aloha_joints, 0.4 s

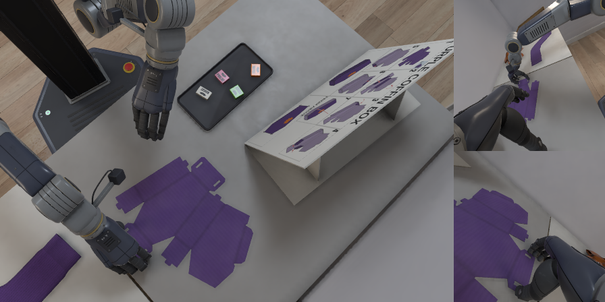R joints -16 34 -2 60 -4 -55 8, 623 -44 14, 1 0 -100, 98 19 2, 71, tips 15 3 124, 21 88 125, 4 89 125, -12 83 122, -27 87 109. L joints -21 19 36 112 25 -112 -57, 420 157 145, 0 0 -100, -58 82 0, 96, tips 15 12 123, 21 -106 124, 4 -106 125, -13 -107 122, -28 -104 102. Torso joints 585. Base. Camera 758 126 916, -22 14 -97, 54 84 0
[-0.361, 0.340, 0.620, 1.952, 0.440, -1.949, -0.988, 1.00, 0.015, 0.012, 0.123, 0.021, -0.106, 0.124, 0.004, -0.106, 0.125, -0.013, -0.107, 0.122, -0.028, -0.104, 0.102, -0.272, 0.586, -0.035, 1.040, -0.063, -0.968, 0.133, 0.74, 0.015, 0.003, 0.124, 0.021, 0.088, 0.125, 0.004, 0.089, 0.125, -0.012, 0.083, 0.122, -0.027, 0.087, 0.109, 0.585, 0.000, 0.000, 0.000]

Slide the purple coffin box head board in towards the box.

[-0.362, 0.340, 0.620, 1.954, 0.440, -1.950, -0.987, 1.00, 0.015, 0.012, 0.123, 0.021, -0.106, 0.124, 0.004, -0.106, 0.125, -0.013, -0.107, 0.122, -0.028, -0.104, 0.102, -0.274, 0.534, -0.035, 1.111, -0.072, -0.988, 0.145, 0.56, 0.015, 0.010, 0.124, 0.021, 0.086, 0.125, 0.004, 0.087, 0.125, -0.012, 0.083, 0.122, -0.028, 0.085, 0.109, 0.585, 0.000, 0.000, 0.000]
